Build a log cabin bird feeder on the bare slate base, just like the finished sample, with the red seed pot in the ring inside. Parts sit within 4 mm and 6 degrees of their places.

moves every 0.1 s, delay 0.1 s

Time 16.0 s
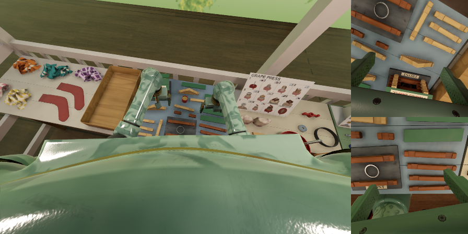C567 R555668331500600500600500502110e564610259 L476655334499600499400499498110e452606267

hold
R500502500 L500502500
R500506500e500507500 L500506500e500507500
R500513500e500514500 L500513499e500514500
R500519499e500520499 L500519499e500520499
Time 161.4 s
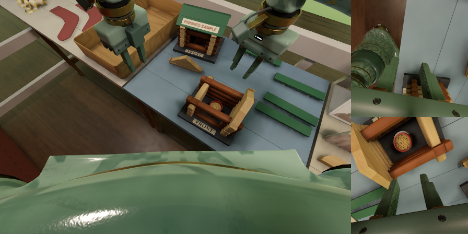C567 R549573319500600500434500575036e616535292 L472573325500600500562500578036e405516304

B499480561
B499482556
B499483552
B498485547
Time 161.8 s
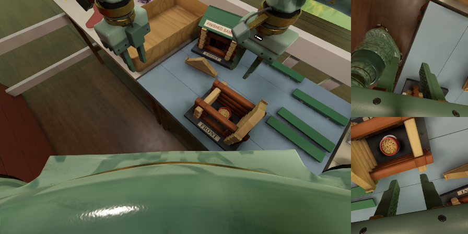C567 R549573319500600500434500575036e615535294 L472573325500600500562500578036e404516301

B499487541
B499489535
B499490530
B499492524
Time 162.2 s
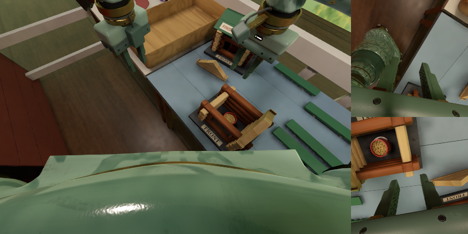C567 R549573319500600500434500575036e615535294 L472573325500600500562500578036e404515301

B500494517
B500496511
hold
hold
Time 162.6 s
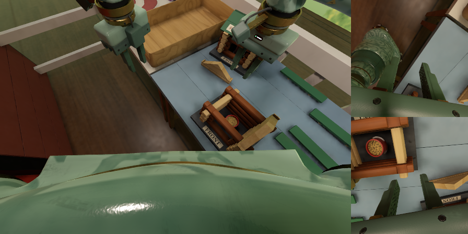C567 R549573319500600500434500575036e615535294 L472573325500600500562500578036e404515301

hold
R501501503500505500500
R502502508500510500500
R504504512500514500500
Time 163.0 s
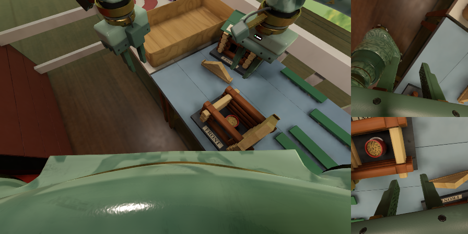C567 R550574321500600500441500581036e615535294 L472573325500600500562500578036e404515301

R504507513500517500500
R504508514500518500500
R504509514501518500500
R504509514501518500500
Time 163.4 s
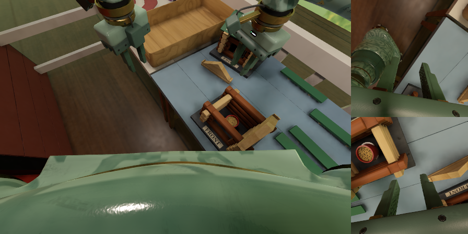C567 R552577327500600500464500593036e615536294 L472573325500600500562500578036e404515301

R504509514500519500500
R504510515500518500500
R504510514501518500500
R505511514501518500500
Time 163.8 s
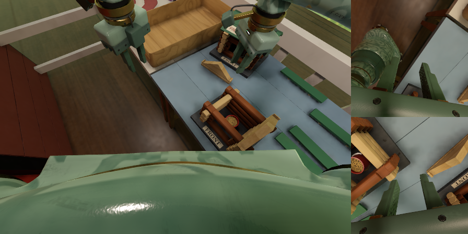C567 R554582334500600500491500600036e614537295 L472573325500600500562500578036e404515301

R504510514500518500500
R504511514500518500500
R504511515501518500500
R504512514501518500500
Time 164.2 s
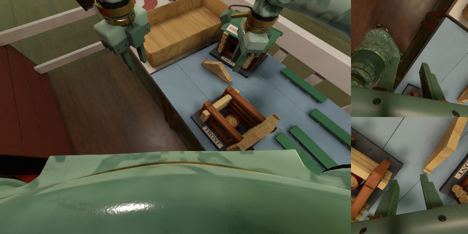C567 R555586339500600500514500599036e613539296 L472573325500600500562500578036e404515301

R504512514500518500500
R504512514500518500500
R504513514501518500500
R505513515501518499500
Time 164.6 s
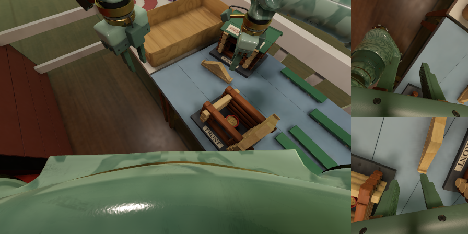C567 R557592346500600500540500592036e611541297 L472573325500600500562500578036e404515301

R505513515500518500500
R504514514500518500500
R504515513501518500500
R503513512501515500500
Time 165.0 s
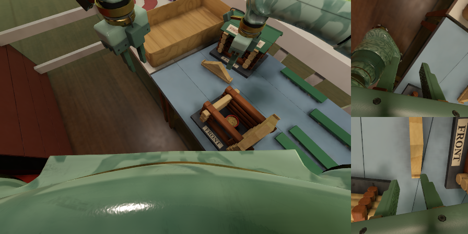C567 R559598352500600499563501578036e608543299 L472573325500600500562500578036e404515301

R502510509501511500500
R501506505500506500500
R501502501
hold
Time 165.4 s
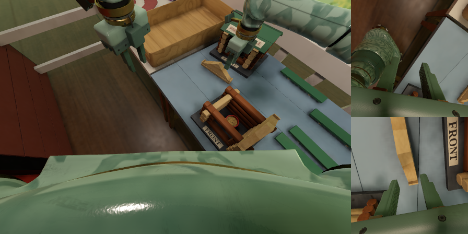C567 R560601354500600499571501570036e607544300 L472573325500600500562500578036e404515301

R500499499501500500500
hold
hold
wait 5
R495512504
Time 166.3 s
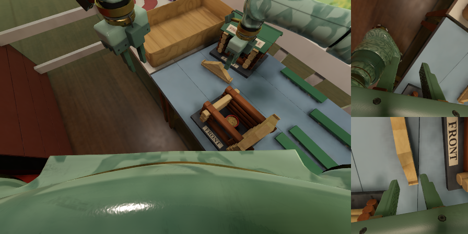C567 R560601354500600500571500570036e607544300 L472573325500600500562500578036e404515301

R491525509500501500500
R493530507
R497526502
R500517499
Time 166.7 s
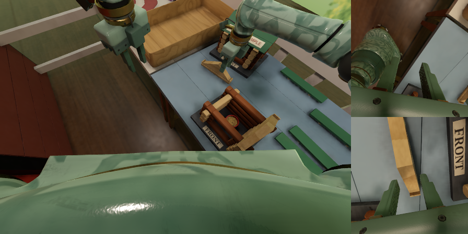C567 R557611357500600499572500570036e603550301 L472573325500600500562500578036e404515301

R501509499
hold
hold
hold
